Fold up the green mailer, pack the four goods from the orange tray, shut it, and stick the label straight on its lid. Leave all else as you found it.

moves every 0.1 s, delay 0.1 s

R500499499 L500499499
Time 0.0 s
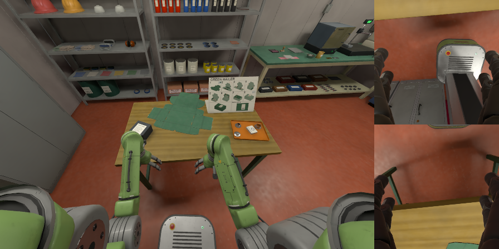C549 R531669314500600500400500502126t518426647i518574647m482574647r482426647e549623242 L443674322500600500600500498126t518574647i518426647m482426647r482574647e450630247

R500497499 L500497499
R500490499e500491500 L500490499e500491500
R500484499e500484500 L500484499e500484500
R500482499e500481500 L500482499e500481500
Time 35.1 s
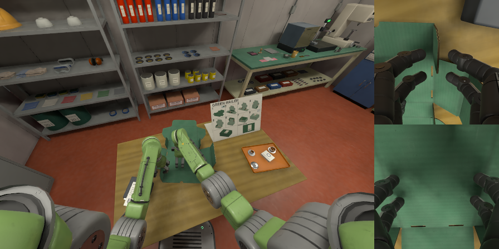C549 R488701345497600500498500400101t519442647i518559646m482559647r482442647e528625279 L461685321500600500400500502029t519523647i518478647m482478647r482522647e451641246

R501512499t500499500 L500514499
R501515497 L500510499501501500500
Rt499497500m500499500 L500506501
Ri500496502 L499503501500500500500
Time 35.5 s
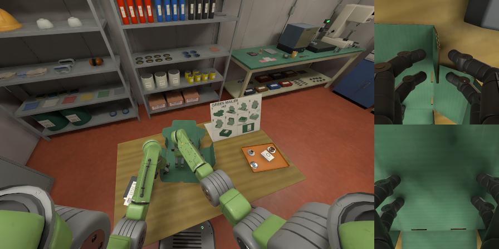C549 R488702347497600501498500400102t519443646i518561645m482560646r482441647e527625282 L460690322500600500400500503029t519523647i518478647m482478647r482522647e451643247

Rt499496500
Ri500495502
Rt499495500
Ri500494503m500498501
L500500503
Rt499495500i500493503m500498501
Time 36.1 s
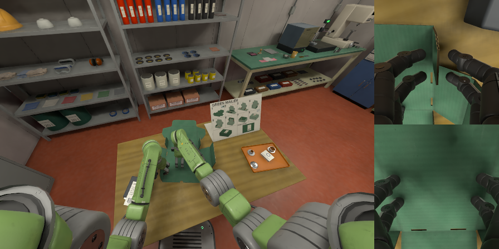C549 R488702347498600500498500400102t519443646i518561646m482559646r482441646e527625282 L460690321500600500400500502029t519523647i518478647m482478647r482522647e451643247

Rm500498501 L500500503
Rt499494500
Ri500493502
Ri500492502m500498500
Lt500483499i500513499
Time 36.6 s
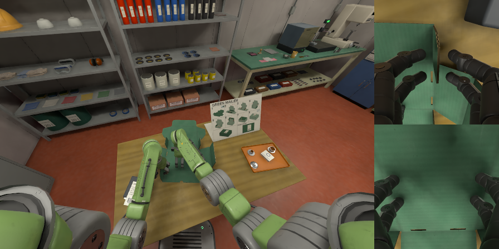C549 R488702347498600500498500400103t519441647i518560646m482559647r482441646e526624282 L460690322500600500400500502029t519523647i518478647m482478647r482522647e451643248

Rt499495500 Lt500471489i500519493
Ri500492503 Lt500470486i500519493
Lt500475483i500518491
Lt500474480i500518491
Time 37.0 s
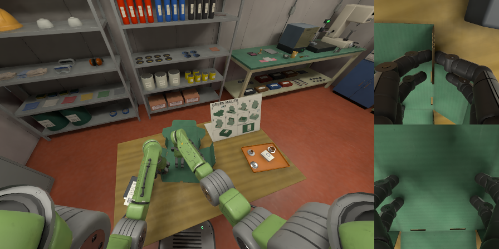C549 R488702347498600500498500400103t518441647i518560646m482558647r482441646e526624282 L460690322500600500400500502000t519501641i518487644m482478647r482522647e451643247

Lt500474479
Ri500491503m500501500 Lt500475478
Ri500491502 Lt500478480i500523490
Ri500490502 Li500525489
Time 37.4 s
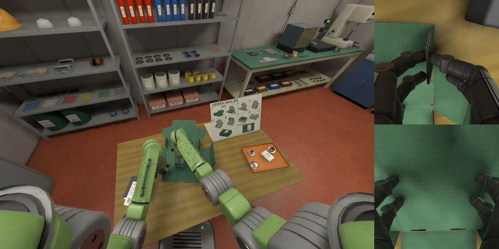C549 R488702347498600500498500400103t518441647i518560647m482558647r482441646e526624282 L460690322501600500400501502000t518495638i518483645m482478647r482522647e451643247

L499500501t500481483
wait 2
Ri500490502 L497499503
Rt499496499i500489502 L496497506
L497495509
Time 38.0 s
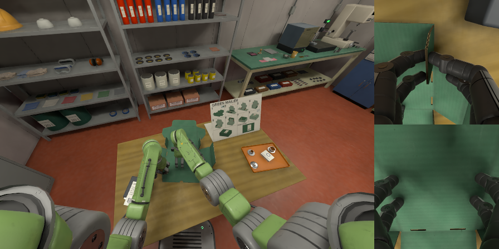C549 R488702347498600500498500400103t518440647i518560646m482558647r482441646e526624282 L460690322501600500400501502000t518495638i518482645m482478647r482522647e451643248

Rt499497499 L498494512
Rt500499500i500489503m500501500 L499494516
L500495519
Rt500501501m500502500 L500496523
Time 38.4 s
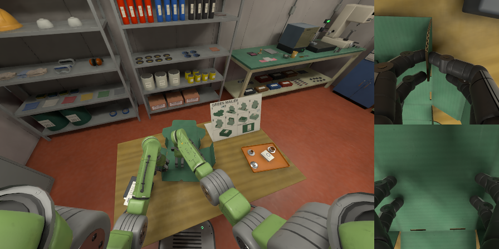C549 R488702347497600499497499400106t518438646i518560646m482559647r482440646e526624283 L459688327501600500400501502000t519495638i518482645m482478647r482522647e451642254

Rt500502501i500489503m500501500 L500499526
Rt500503501m500500499r500502501 L500503528
Rt500504501i500489503m500499500 L500507529
L500512528
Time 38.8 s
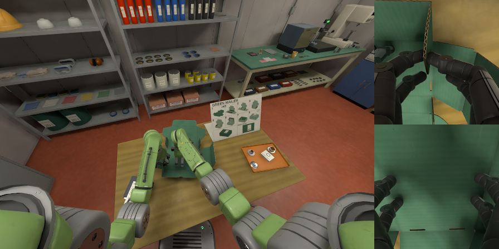C549 R488702347498600499497499400106t518438646i518559646m482559646r482440646e526624283 L460688336501600499400501503000t519492636i518480645m482478647r482522647e452640264

Rt500505500r500502501 L500515526
L500517522
Rt501506501i500488503 L500517518
L500515513
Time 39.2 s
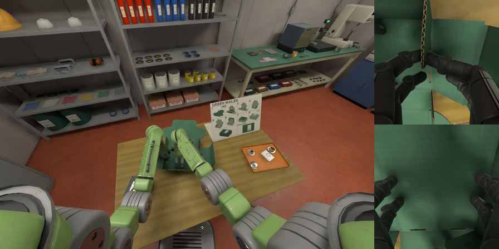C549 R488702347497600499497499400104t518440646i518560647m482559647r482441647e527624282 L460692345501600499400501503000t518491634i518479646m482478647r482522647e453640271

Ri500487502 L501512508
L501504502
Ri500486503 L501496495
Ri500486503 L500489488
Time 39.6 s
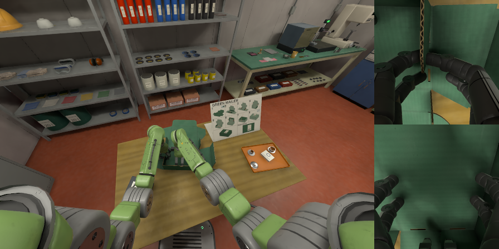C549 R488702347498600500498500400104t519441647i518561646m482559647r482441647e527624282 L460695347501600499400501503000t518491635i518479646m482478647r482522647e453640271

Ri500485503 L500487484
L500491488
Rt500504501
Ri500484503
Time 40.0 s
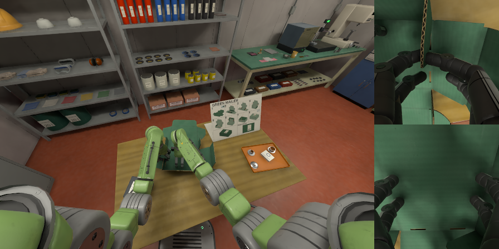C549 R488702347498600500498500400104t519441647i518561646m482559647r482441647e527624282 L460690342501600501400501502000t519491635i518479646m482478647r482522647e453640267

Rt500505500i500484502 L500501500
Ri500483502 Lt500488490i500523492
L500500499t500496497i500508498
L500499498t500501500i500500501
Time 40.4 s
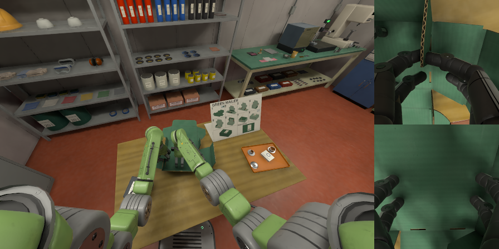C549 R488702347497600500498500400103t519442646i518561646m482558647r482441647e527624282 L460690342501600501400501502000t519491635i518478646m482478647r482522647e453640266

Ri500482503 L500498498t500502500i500499500m500498500r500502500
L500494500t500502500i500499500m500497500r500503500
Rm500501500 L500481511t500502499i500498499m500496500r500504500
Rt500503501i500481503 L501469524499500500500t500510503i500495499m500494500r500506500
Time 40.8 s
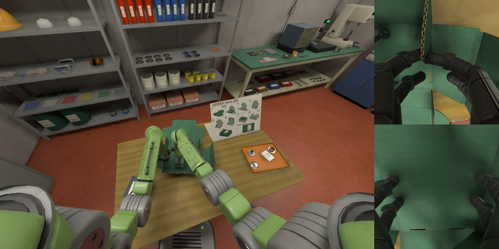C549 R488702347497600500498500400103t519442646i518560646m482558647r482441647e527624282 L460686343501600500400501502002t519493636i518476647m482475647r482525647e453639268

L501473538497500500500t500523507i500492500m500493500r500508500
L502486546494500501500t500524509i500494500m500496500r500505500
Re503505496 L502496551493500501500t500518507i500498501m500499500r500501500e505477559
Ri500481503 L503501552493500501500i500502500m500502500r500497500
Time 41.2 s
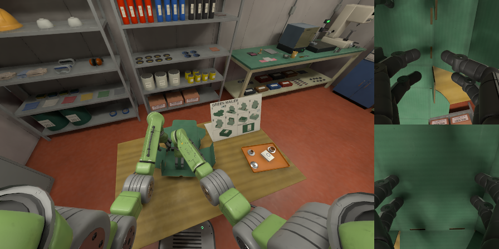C549 R488701347498600500498500400102t519442646i518560646m482559647r482441647e527624282 L461678360500600493400500502033t519518645i518469646m482470647r482531647e454629289

Rr500502500 L503507546494500500500t500504502i500504500m500504500r500496500
L503512538496500500500i500505500m500505500r500495500
Ri500480503 L501519523498500500500i500505500m500505500r500495500
L500523510i500505500m500505500r500495500
